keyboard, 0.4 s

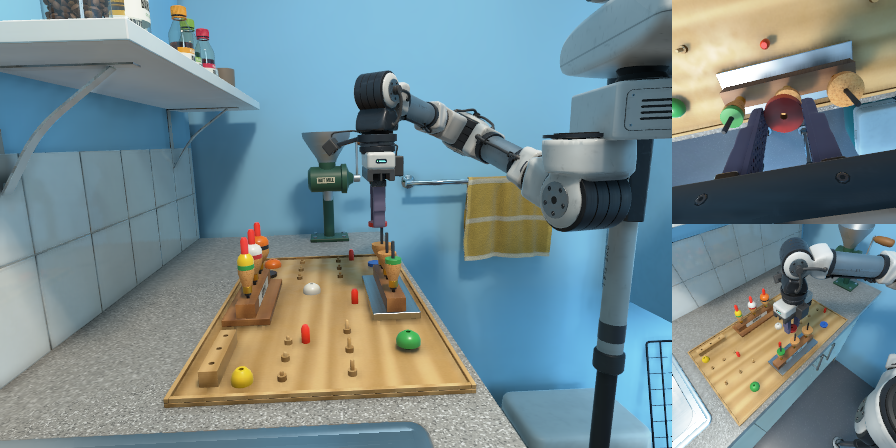R 72 138 768, -1 100 0, -2 0 100, 32. Base. Camera 299, -1 19 98, 100 3 0

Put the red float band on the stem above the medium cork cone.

> d13 f18 w1 x9
